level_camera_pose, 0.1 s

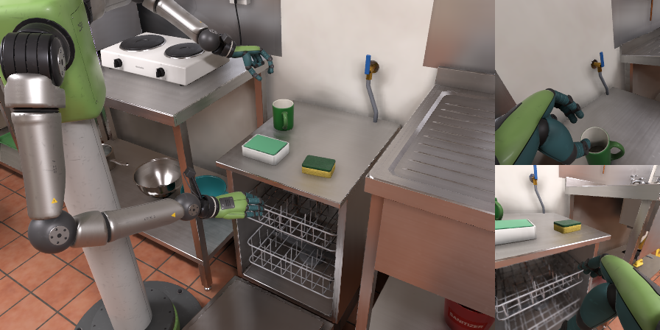R -74 822 1002, 17 79 59, 97 -25 6, 96, tips 15 -12 123, 21 106 124, 4 106 125, -13 107 122, -28 104 102. L 21 579 1435, 47 85 -24, -80 29 -52, 34, tips 15 -22 124, 24 -72 125, 7 -71 125, -10 -40 66, -22 -40 60. Camera 1361, -4 56 83, 100 7 0
R481706501517579559597475506096t500500500i500500500m500500500r500500500l500500500 L505645609547585476420529448034t500500500i500500500m500500500r500500500l500500500

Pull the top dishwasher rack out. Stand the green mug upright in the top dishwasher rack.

R479715509511585551595476519096 L507651605544589490424530442034t500499500
